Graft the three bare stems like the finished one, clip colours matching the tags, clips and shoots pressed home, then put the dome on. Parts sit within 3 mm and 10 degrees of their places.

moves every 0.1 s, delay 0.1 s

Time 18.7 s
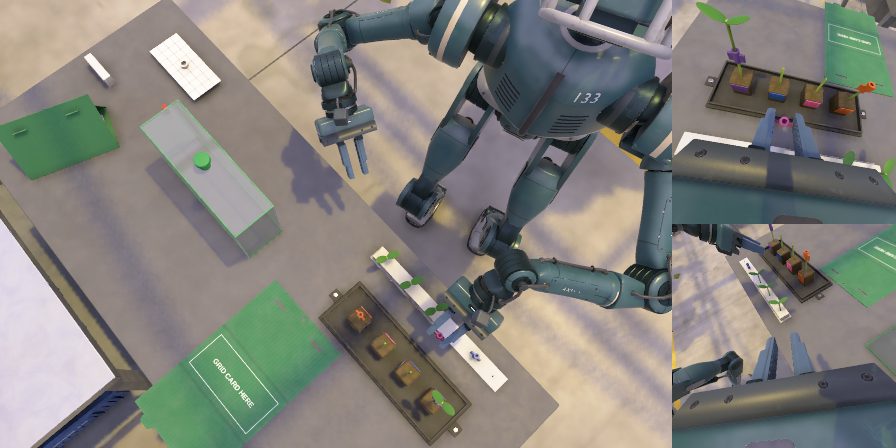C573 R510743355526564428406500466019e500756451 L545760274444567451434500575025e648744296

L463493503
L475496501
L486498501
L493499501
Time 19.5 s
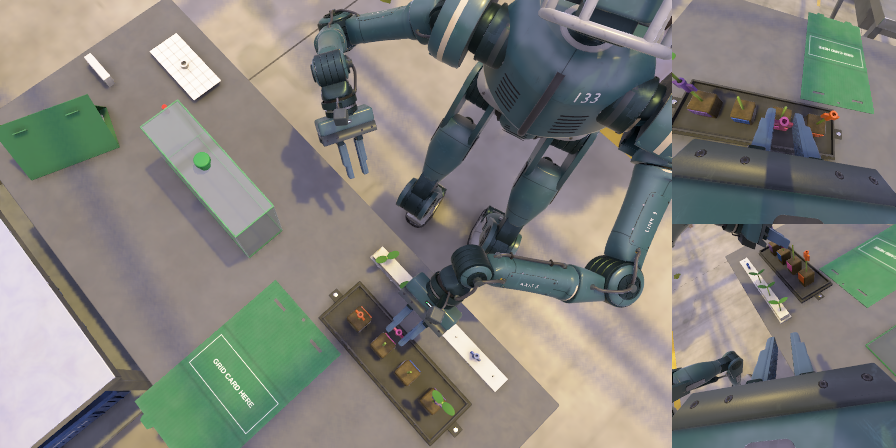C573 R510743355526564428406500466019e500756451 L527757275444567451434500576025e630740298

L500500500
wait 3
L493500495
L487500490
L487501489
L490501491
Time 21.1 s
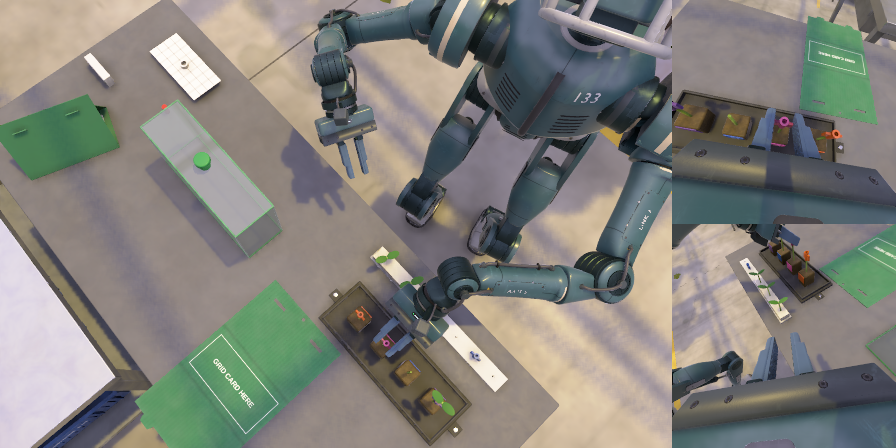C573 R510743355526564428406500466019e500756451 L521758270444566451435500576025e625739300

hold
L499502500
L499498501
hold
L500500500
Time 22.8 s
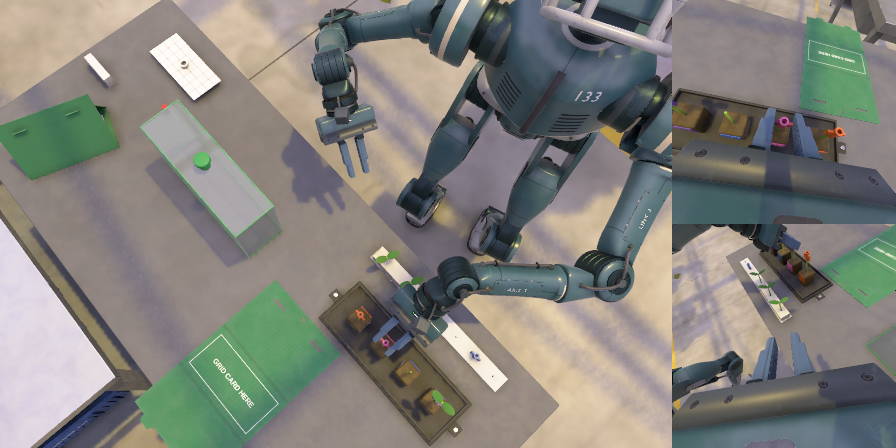C573 R510743355526564428406500466019e500756451 L520761271442565450435500576025e626741300

L500503499
L499501499
hold
hold
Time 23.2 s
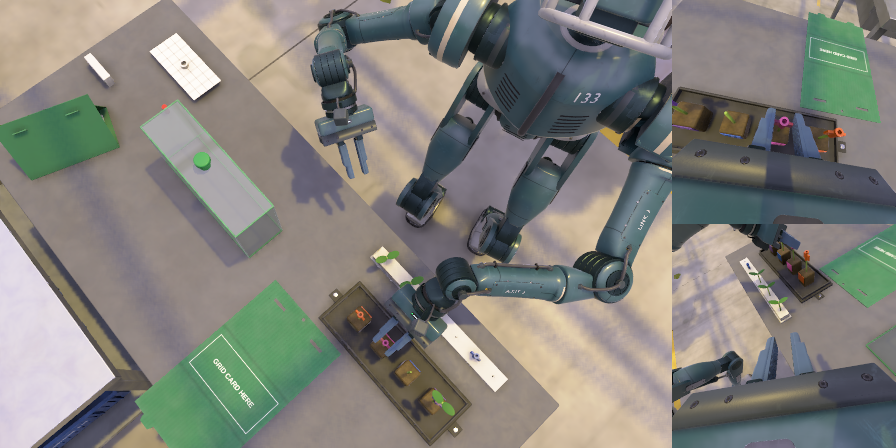C573 R510743355526564428406500466019e500756451 L520761271444567451435500576025e625740300

hold
L500500499500500500517
hold
hold
hold
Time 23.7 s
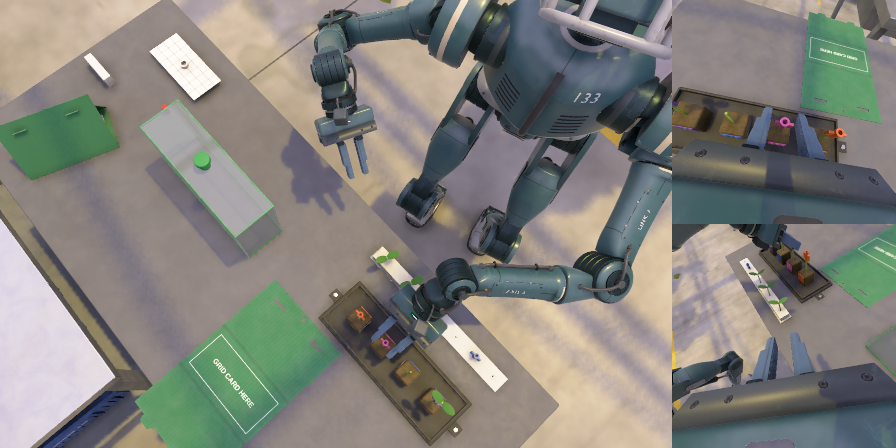C573 R510743355526564428406500466019e499756451 L520761270444567451435500576038e625740300

L505500505
L514499513
L527498513
L538497504
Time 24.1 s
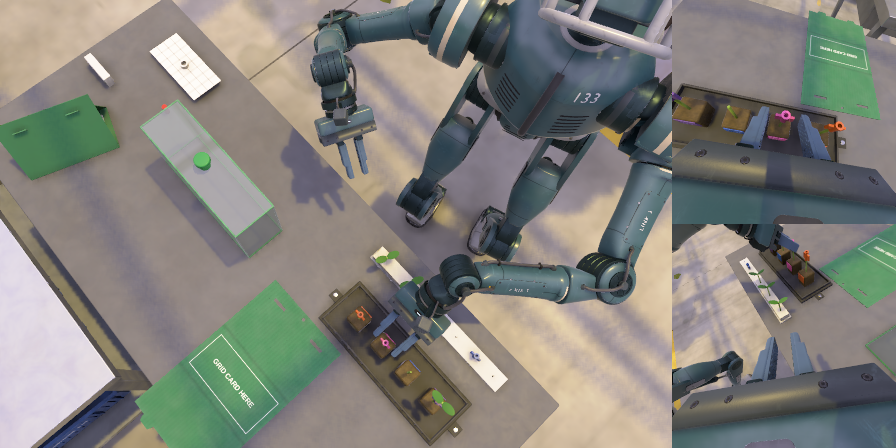C573 R510743355526564428406500466019e500756451 L523761273444567451435500576042e628741300

L545498494e540507492
L548498488501500499500
L549498486
L550497485
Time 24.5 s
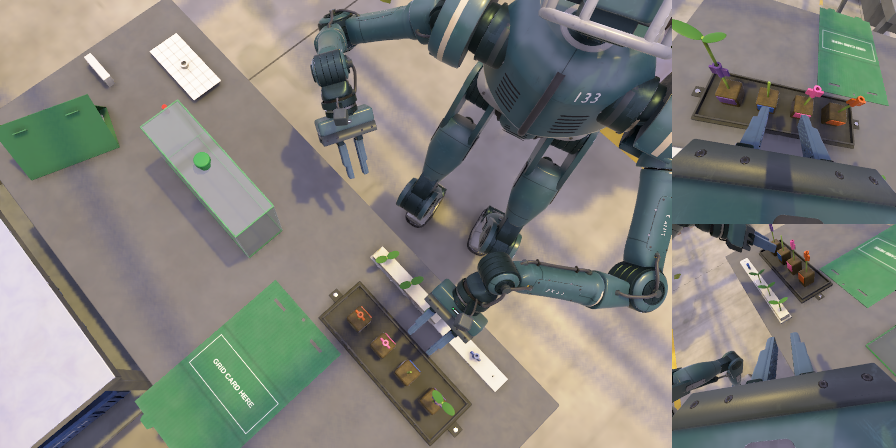C573 R510743355526564428406500466019e500756451 L542759272444567451434500575042e645743296

L550501486
L549506488501499499500
L541517493
L528530500
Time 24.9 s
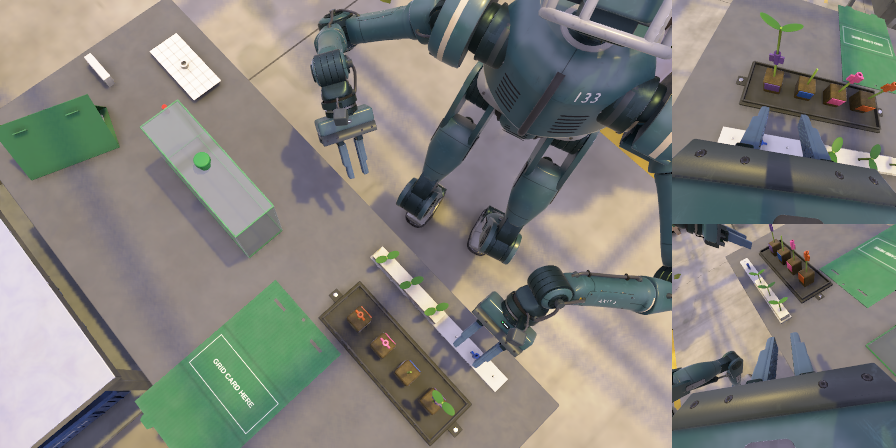C573 R510743355526564428406500466019e500756451 L564760266445568452434500575042e667742296

L516531504
L508521504
L504512503
L502508502
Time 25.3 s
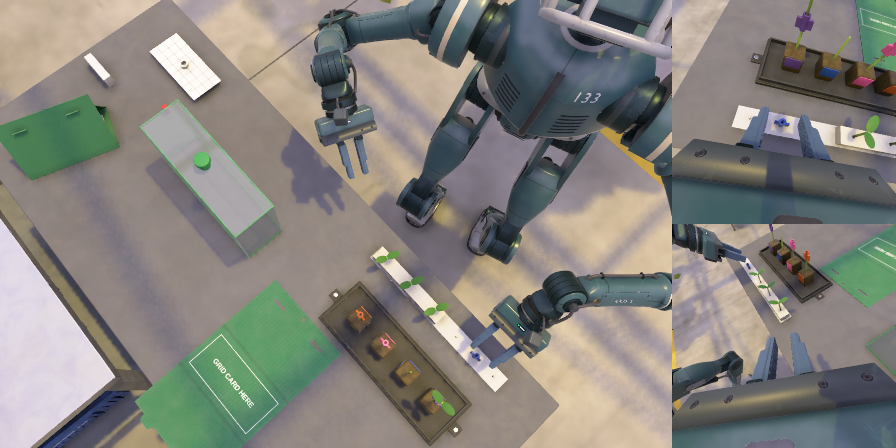C573 R510743355526564428406500466019e500756451 L573771267445568452434500575042e678745299

L501505501
hold
hold
hold
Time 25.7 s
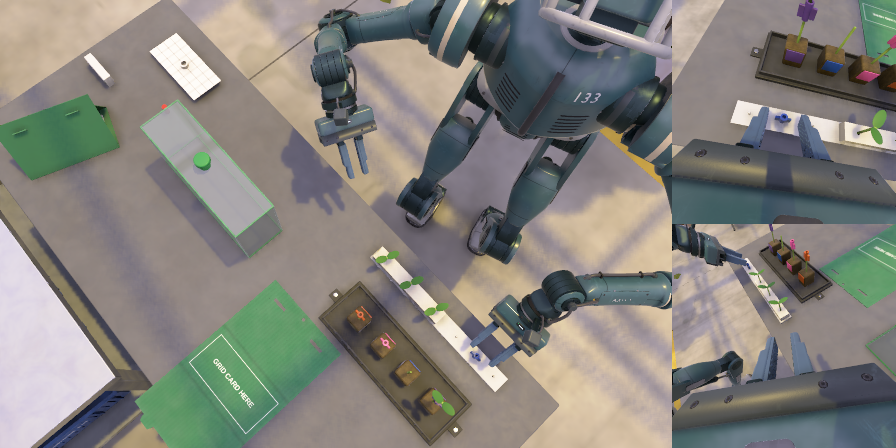C573 R510743355526564428406500466019e500756451 L573773267445568452434500575042e678746300

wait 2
L497507497
L493515495
L493516495
L495513496
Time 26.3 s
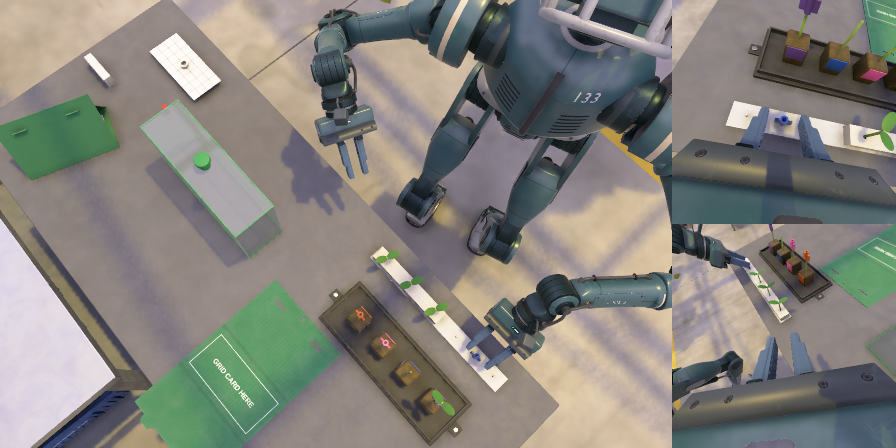C573 R510743355526564428406500466019e500756451 L571777266445568452434500575042e677747300

L497507498
hold
L500500500
L500500500499500500460
L500500500500500500460
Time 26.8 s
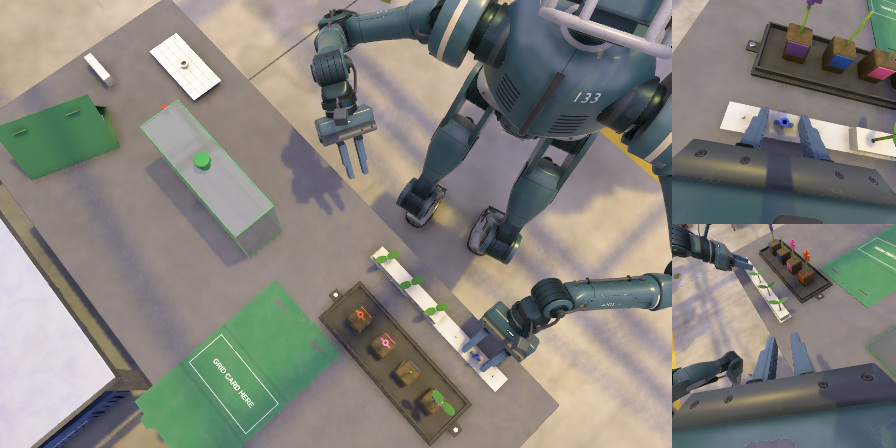C573 R510743355526564428406500466019e500756451 L570780265445568452434500575042e675748301

L500500500500500500460
hold
hold
hold
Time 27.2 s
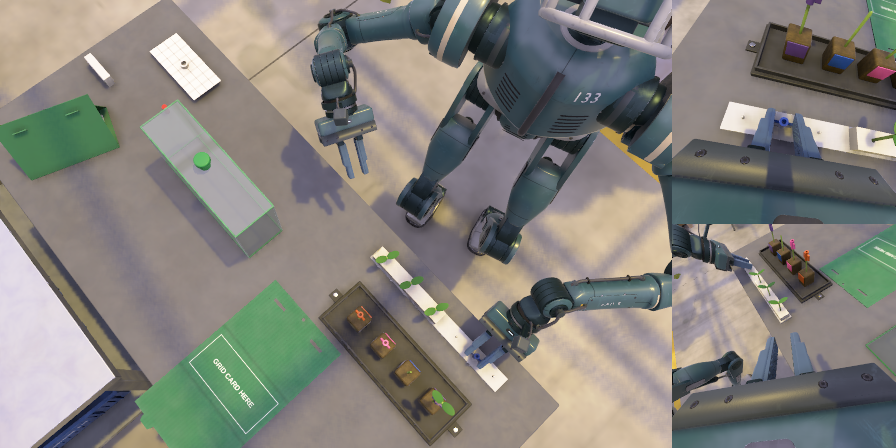C573 R510743355526564428406500466019e500756451 L570780265445568452434500575025e675748301

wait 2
L500490500
L499479499e497496497
L496469497
L490464496
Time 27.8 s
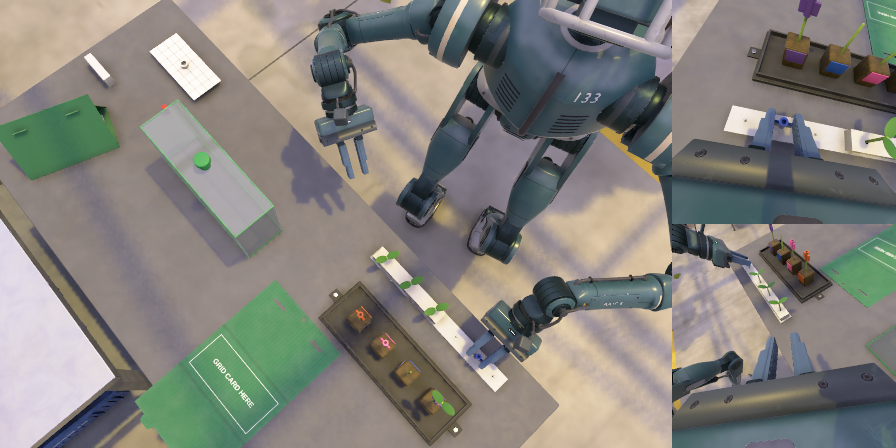C573 R510743355526564428406500466019e500756451 L570775265445568451434500575025e675747300

L477466495
L465474495
L459483496
L457489497
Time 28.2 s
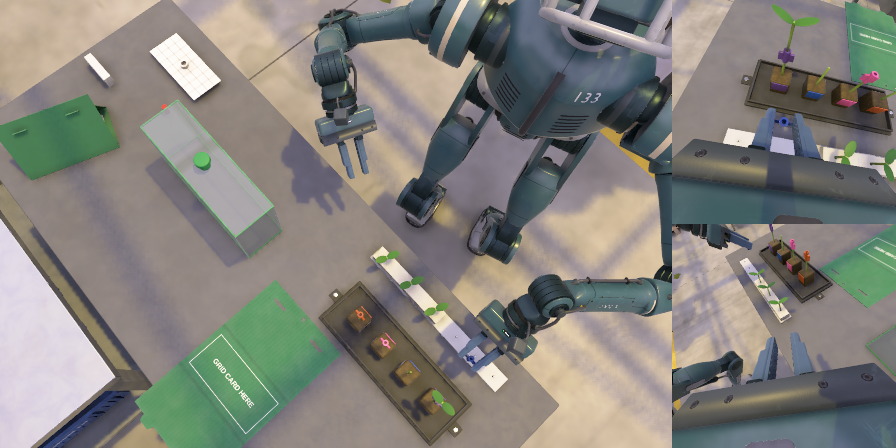C573 R510743355526564428406500466019e500756451 L561762263445568452434500575025e664743296

L459492497
L465493498
L476495499
L487498499
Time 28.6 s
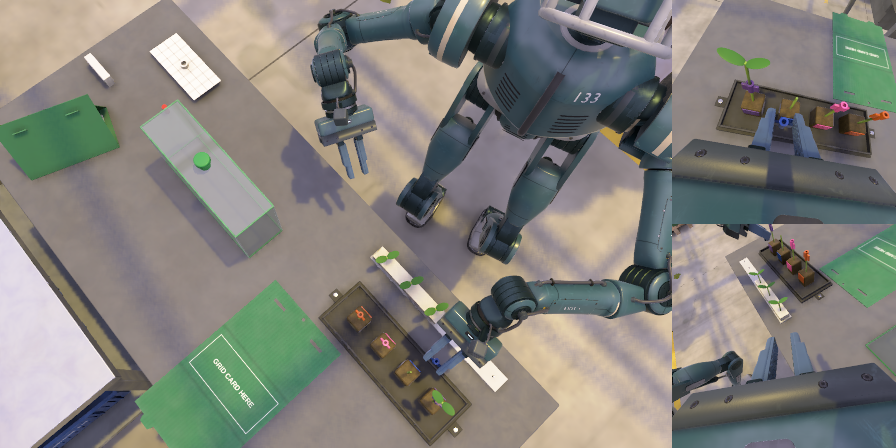C573 R510743355526564428406500466019e500756451 L543758262446569452434500575025e646740295

L494499499
L496499500
hold
hold
